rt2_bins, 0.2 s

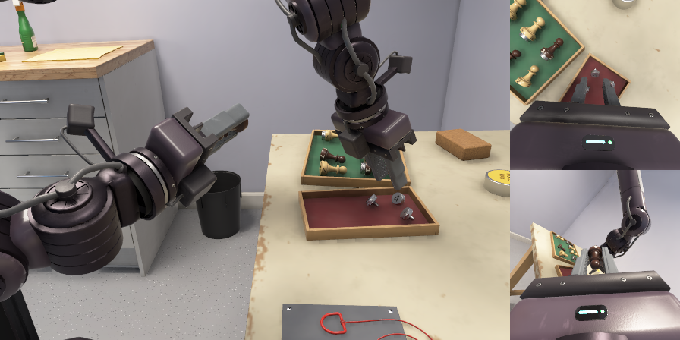R 445 285 193, -14 98 15, 65 -2 76, 26. L 530 520 63, 14 42 -90, 96 -26 3, 29. Camera 803 -10 350, -67 61 -43, 69 72 -5

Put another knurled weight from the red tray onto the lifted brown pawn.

0 128 128 128 132 102 123 255 128 129 128 128 127 130 189
